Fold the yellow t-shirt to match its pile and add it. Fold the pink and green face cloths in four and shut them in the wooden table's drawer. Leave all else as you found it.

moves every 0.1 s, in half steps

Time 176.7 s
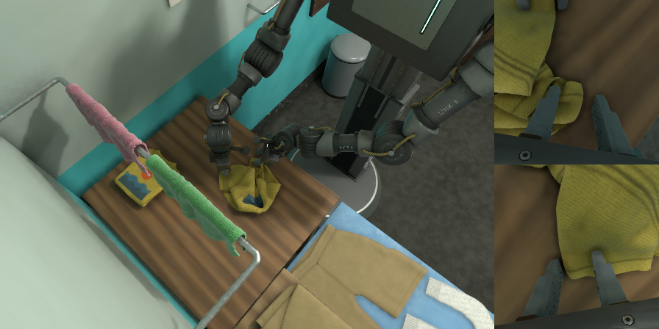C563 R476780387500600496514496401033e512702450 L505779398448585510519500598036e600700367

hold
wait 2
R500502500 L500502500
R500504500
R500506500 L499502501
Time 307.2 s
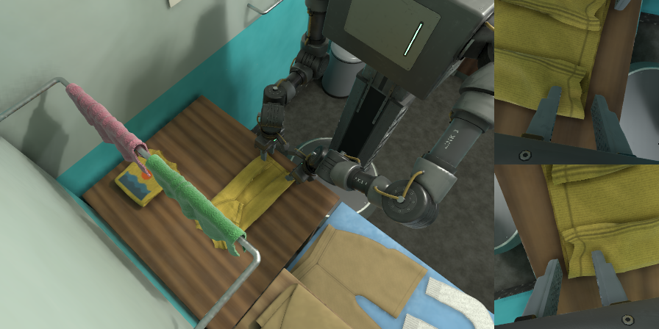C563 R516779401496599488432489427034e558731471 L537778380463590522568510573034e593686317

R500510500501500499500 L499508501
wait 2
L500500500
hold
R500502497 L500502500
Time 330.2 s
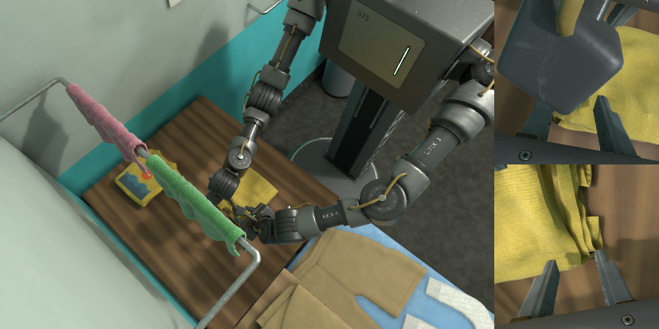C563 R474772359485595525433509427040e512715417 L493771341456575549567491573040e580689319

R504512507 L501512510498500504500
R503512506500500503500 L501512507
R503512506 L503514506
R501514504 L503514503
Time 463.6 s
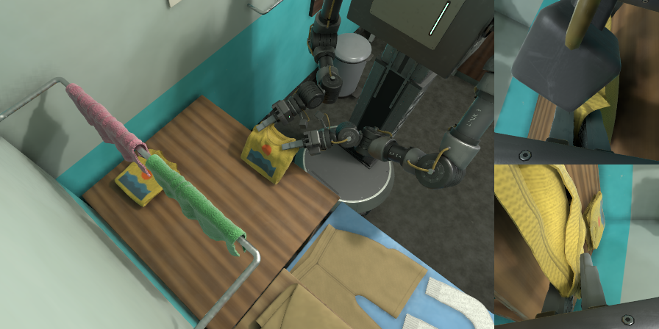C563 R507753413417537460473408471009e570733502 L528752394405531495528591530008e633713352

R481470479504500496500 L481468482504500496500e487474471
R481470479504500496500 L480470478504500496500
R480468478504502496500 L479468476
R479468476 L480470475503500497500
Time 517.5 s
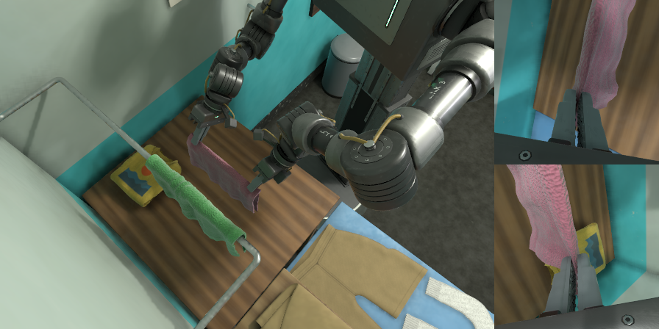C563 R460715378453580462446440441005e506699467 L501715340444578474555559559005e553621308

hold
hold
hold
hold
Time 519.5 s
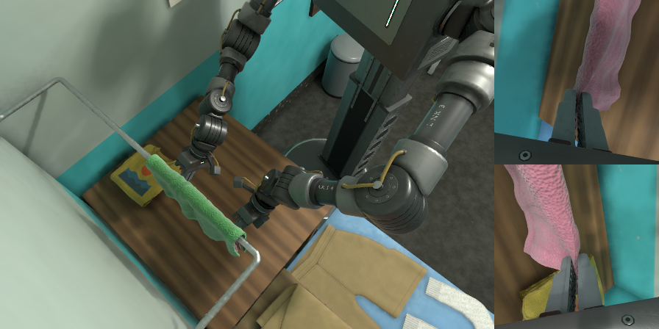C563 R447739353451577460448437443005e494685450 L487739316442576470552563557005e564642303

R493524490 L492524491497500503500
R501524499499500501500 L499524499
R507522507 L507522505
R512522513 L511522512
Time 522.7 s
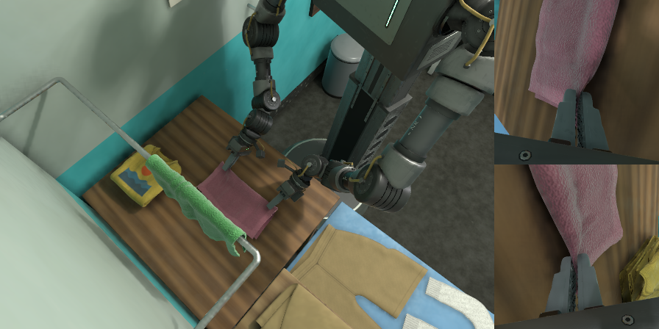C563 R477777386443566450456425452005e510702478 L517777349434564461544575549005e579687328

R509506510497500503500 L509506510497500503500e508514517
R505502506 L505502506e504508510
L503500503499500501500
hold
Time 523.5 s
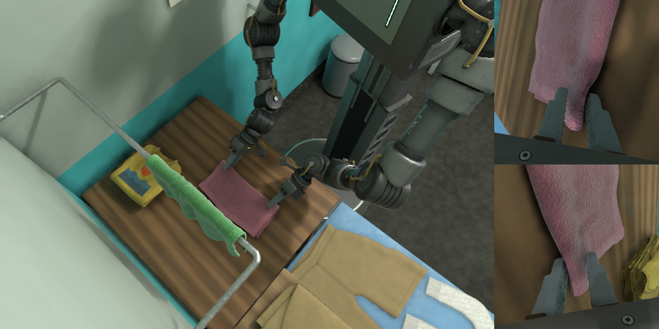C563 R478777387443565450456424452022e511702479 L518777351433563460543577548022e581689330

R501496501 L503498500
L504498502e511506501
R503498503499500501500 L503496503e513508502
R507498507 L508496509e512508505
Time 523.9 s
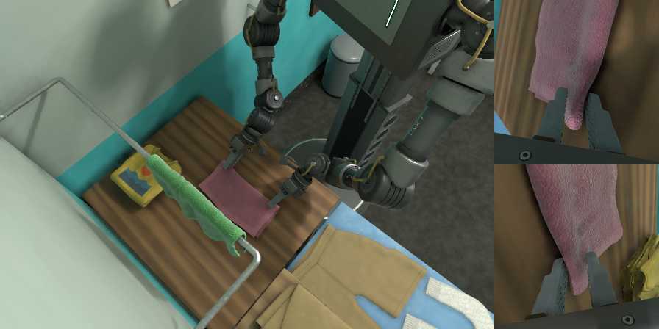C563 R479777388442564449457423453022e511703480 L518777351433563460543577548022e583690330

R512496513 L514496512e511508506
R519496521 L520498519e516514512
R523496525 L524498524e520518517
R520496525 L521496524e518516517
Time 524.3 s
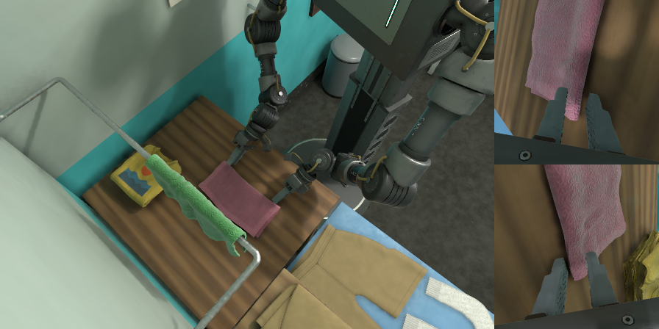C563 R483776392442564449457423453022e512703484 L523776355433563460543576548022e586693332

R516494521 L517494519e512512513
R508488512 L508486512e507506507
R501478507 L502478509497500500500e503502503
R497466505497498500500 L497468508e501502501
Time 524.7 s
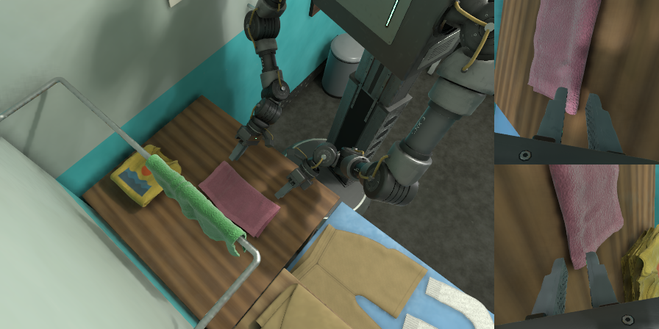C563 R484773395442564449457423453022e512703488 L524772358433562460543577547022e588694334

R495456507497496500500 L492458510499500501500e501502501
R494450508497496500500 L490450509e503502500
R493448507497498500500 L490448509499500501500e503502503
R490448501497498500500 L487446504497500503500e501502504
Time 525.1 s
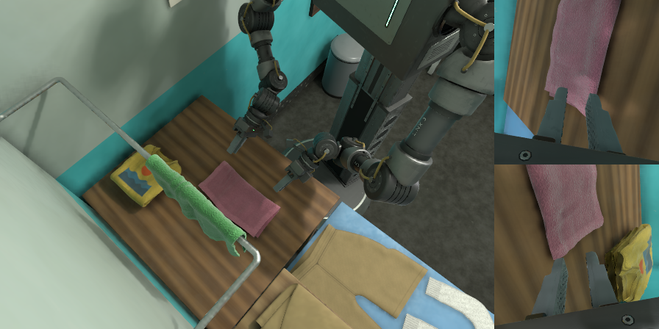C563 R483762396444563446457422453022e507700494 L523762360433562459543577546022e589695334

R485446492496496501500 L482446498e508506506
R477442483494496500500 L474442489497498503500e525512507
R470438479494496500500 L467438481497498503500e534514507
R466434474 L462434475494498503500e527512506
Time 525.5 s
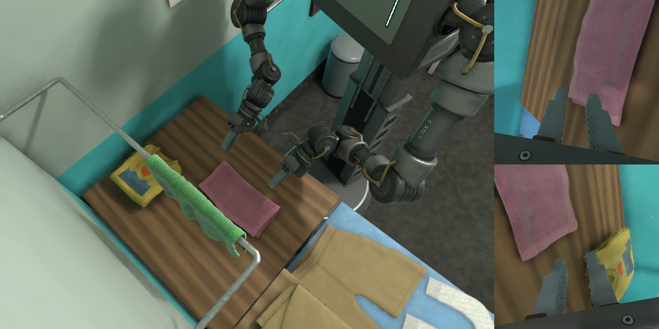C563 R478749393445561443459421455022e500697496 L517749357432560458542579546022e593696335

R463436471497496500500 L462436472e514506504
R475460482497498500500 L475460482e506502500
R490486492 L490486492
hold
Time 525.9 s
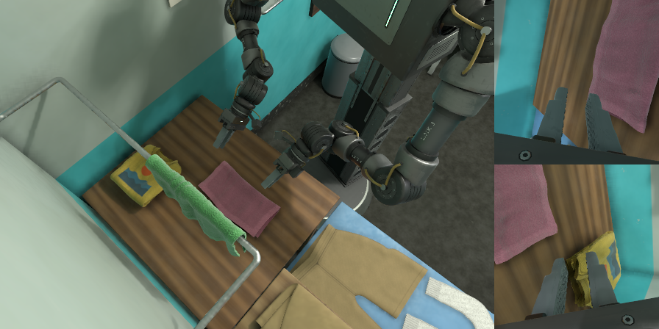C563 R473742390446560442459420456022e496694495 L512742354432559457541579544022e595697335

hold
R501500501
hold
L499500501
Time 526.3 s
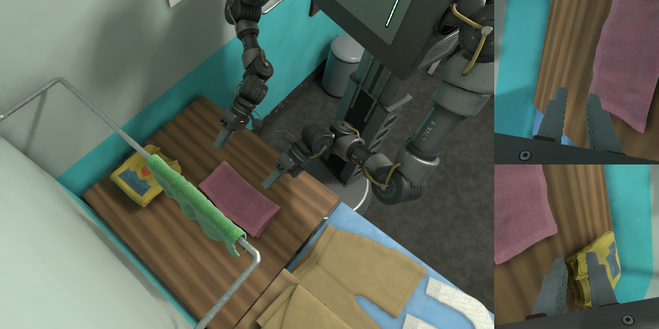C563 R474742390446560441459420456022e496694495 L512742354432559456541580544022e595697335

R501502501 L497500503
hold
L501500501
hold
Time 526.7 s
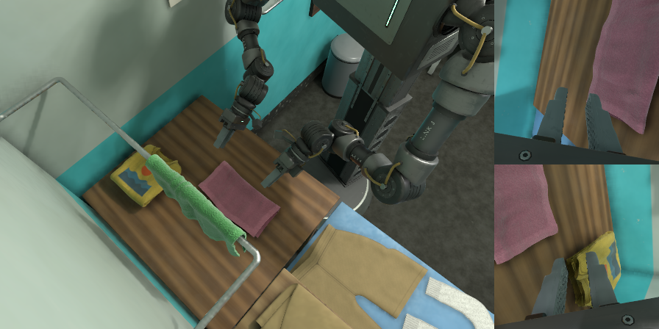C563 R474742390446560441459420456022e496694495 L512742355432559456541580544022e594697335

hold
B497500505
B489500519
B480499537
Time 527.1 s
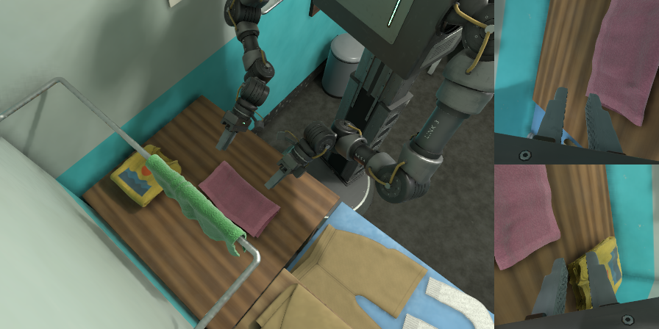C563 R477743387448561439461420454022e496694494 L517743353434560454540579546022e598697337

R506496500 L508498500 B472499551
L510496499 B468498556
R506496500 B471499552
B478499538
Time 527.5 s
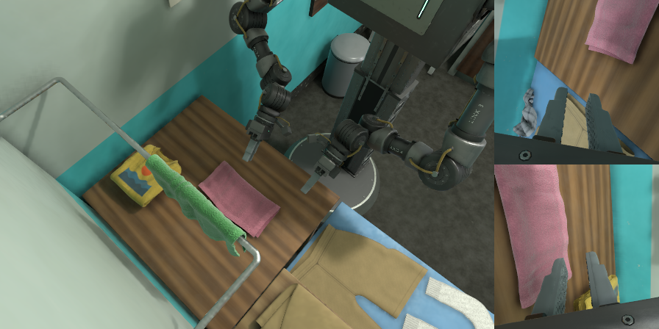C563 R500742376458560432469420449022e499694485 L545742349442559444531580552022e626697345

L492502500500500500500 B488500520
R492506500 L490504498
R492504500 L492504500
hold
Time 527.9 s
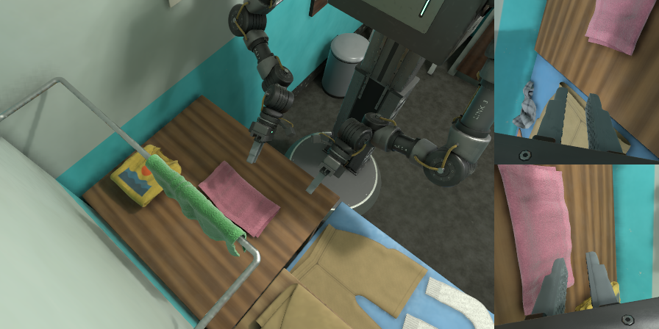C563 R501743375460560431470420448022e500694483 L546743349443559443530580552022e631697348

R503498500 L503500500
hold
hold
hold
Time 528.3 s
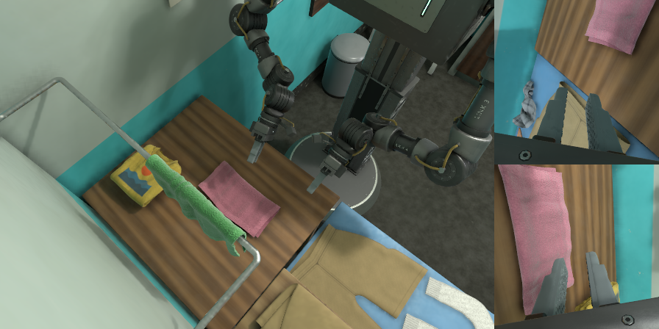C563 R501742375460560431470420448022e500694483 L547742349443559443530580552022e631697348

hold
hold
hold
R485472486497504500530 L471472477499504501530e505496490
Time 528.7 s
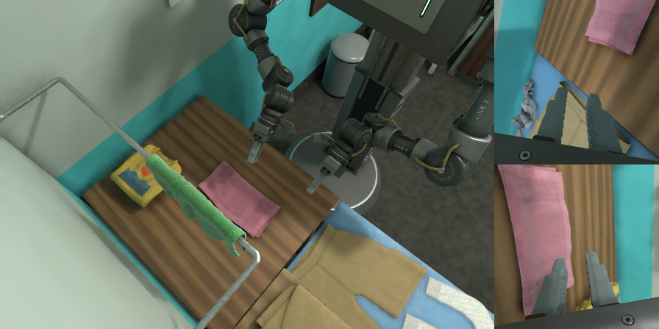C563 R501742375460560431470420448022e500694483 L546742349443559443530580552022e631697348

R466446471496510501500 L442446453496510501500e508490479
R458434462496512501500 L428434441496512501500e499478463
R461436463496512501500 L434434444496512501500
R462434467496512501500 L438432449494514503500
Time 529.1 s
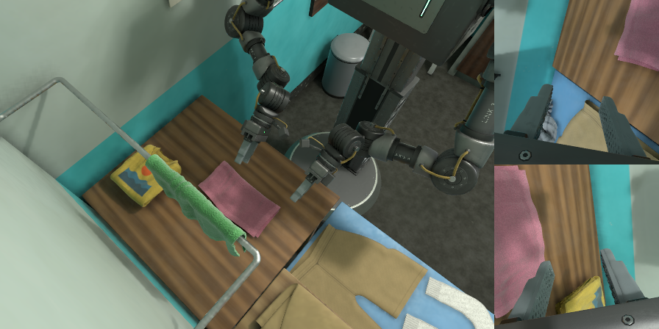C563 R493728368453557433466418454052e497692477 L531728337438556446534582547052e631693342

R465432470494512503500 L444432456494514503500
R469434474493512501500 L454432461496512501500
R469434474494510500500 L459434467496512501500
R470436476497506500500 L466434468
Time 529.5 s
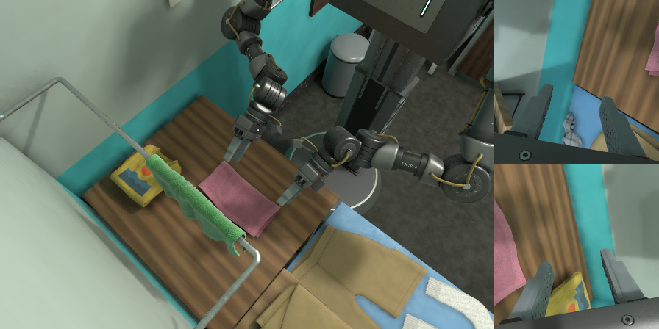C563 R486714362448555434463416459052e494689471 L522714329433554449537584541052e630688334

R471434477499502501500 L470434473499502501500
R476434479499498501500 L474434477499500501500
R477434480497498500500 L477434480
R478436482497498500500 L481436482
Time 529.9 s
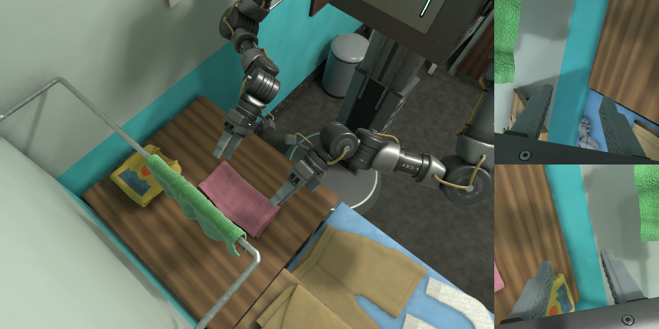C563 R480700358448554433463416460052e493687468 L516700324433553449536584540052e626685333

R480436481497498500500 L484436482499498501500
R480434481 L484436482
R483436481497498500500 L483434481
R485436484 L482436483499500499500
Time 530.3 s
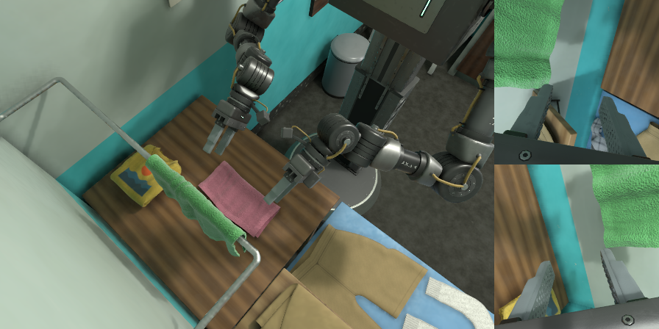C563 R476687354449553432464415461052e497689463 L513687320433553448536585540052e621685334

R485438486500498500500 L484436485499498499500
R485436486501498499500 L485436486
R487438485 L485436486
R488438484500500497500 L486438488501498499500
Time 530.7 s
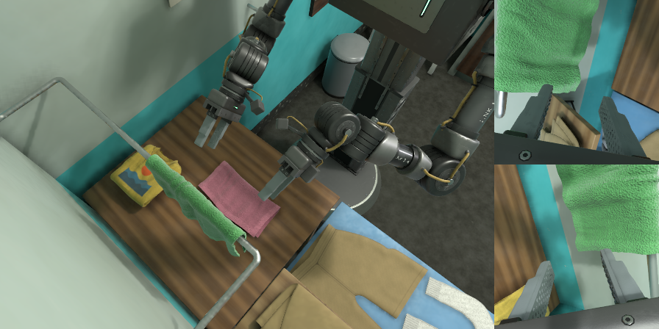C563 R473674351451554432464416460052e506691452 L509673317434553447536584540052e613685339

R488440487 L488442489
R493462493 L492464494
L499486499499500499500
hold
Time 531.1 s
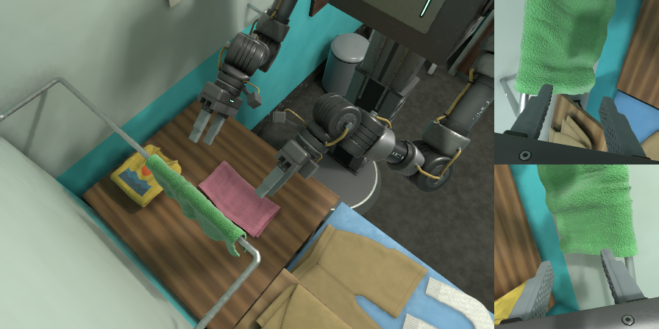C563 R472667349451554432463416460052e510689443 L508667316435554447537584540052e606684341

hold
R501500501500498500500 L500500500
hold
R500500500 L499500499
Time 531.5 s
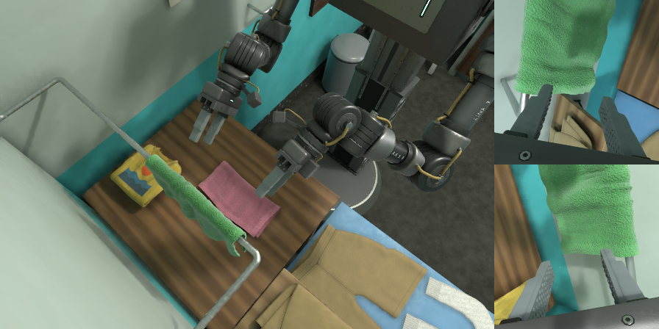C563 R472667349452554431463416460052e511690443 L508667316435554447537584540052e606684341

hold
L500498500
hold
hold
hold
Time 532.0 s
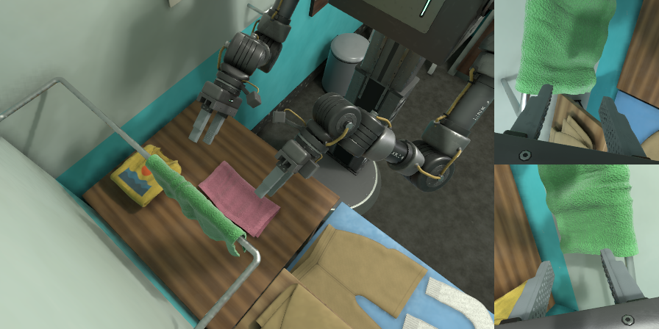C563 R472667349452554431463416460052e511690443 L508667316435554447537584540052e606684341

R492476491503500497500 L492478491503500497500
R484454485506500495500 L487456482507500496500
R480448481506500495500 L483448478509502495500
R478452479506500495500 L483454478507502493500
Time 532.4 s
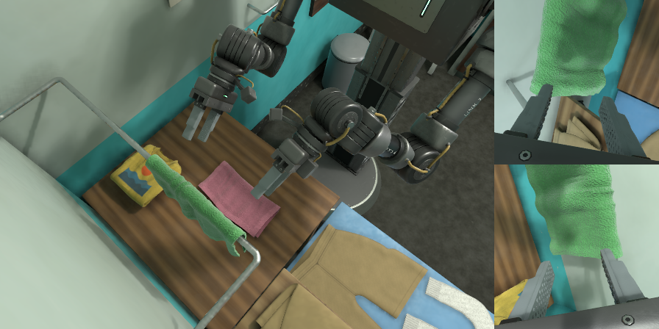C563 R469660347453558433461419457052e513685433 L506660313436558450539581543052e597682347

R480458481506500492500 L481460479506502495500
R483464481506500492500 L483466478507500493500
R481470479510500491500 L483470478510500491500
R480476481513498488500 L483474478513500488500
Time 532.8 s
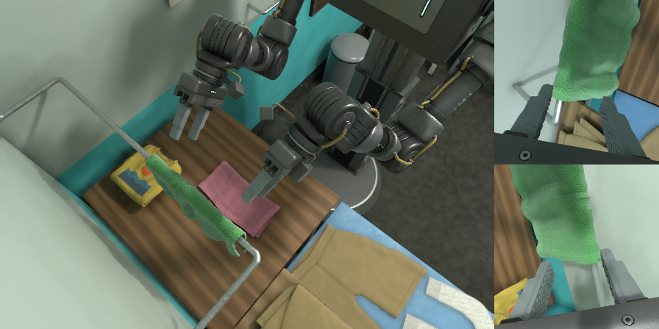C563 R465652342458564436456424453052e513675422 L502652308439564454544576548052e586674349

R480480481515498487500 L483480478515500487500
R480484481515500487500 L483484478515500487500
R481486482514500485500 L484488479515500487500
R484492482514500485500 L484492482515500487500
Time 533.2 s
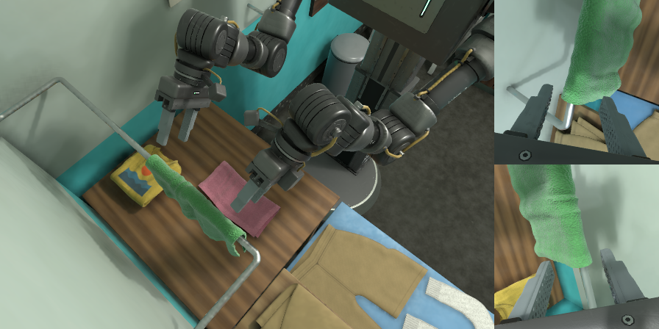C563 R461649338466575443449434445052e510663414 L498649304446575462551566555052e576663349

R485498484515500487500 L485498484515498487500
R487504485515500487500 L487504485515498487500
R487508485515500487500 L487510485515500487500
R488512487515500487500 L488512487515500487500
